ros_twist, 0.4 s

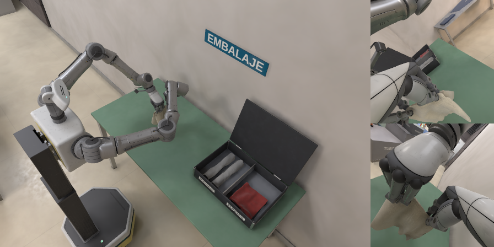R 736 -69 287, 4 2 -100, 0 100 2, 0, tips 16 38 135, 25 54 136, 5 55 136, -11 51 132. L 632 -69 289, 8 -1 -100, 0 100 -1, 0, tips 17 -41 135, 26 -52 135, 7 -54 137, -11 -52 132. Base. Camera -143 -1110 1603, 47 47 -75, 72 -69 2

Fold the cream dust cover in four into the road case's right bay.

right_twist: {linear: {x: 0.013, y: -0.091, z: 0.022}, angular: {x: 0.00, y: 0.00, z: 0.00}}
right_gripper: {position: 0.000}
right_thumb: {thumb_x: 0.000, thumb_y: 0.000, thumb_z: 0.000}
right_index: {index_x: 0.000, index_y: 0.000, index_z: 0.000}
right_middle: {middle_x: 0.000, middle_y: 0.000, middle_z: 0.000}
right_ring: {ring_x: 0.000, ring_y: 0.000, ring_z: 0.000}
left_twist: {linear: {x: 0.015, y: -0.091, z: 0.020}, angular: {x: -0.01, y: 0.00, z: 0.00}}
left_gripper: {position: 0.000}
left_thumb: {thumb_x: 0.000, thumb_y: 0.000, thumb_z: 0.000}
left_index: {index_x: 0.000, index_y: 0.000, index_z: 0.000}
left_middle: {middle_x: 0.000, middle_y: 0.000, middle_z: 0.000}
left_ring: {ring_x: 0.000, ring_y: 0.000, ring_z: 0.000}
cmd_vel: {linear: {x: 0.000, y: 0.000}, angular: {z: 0.000}}
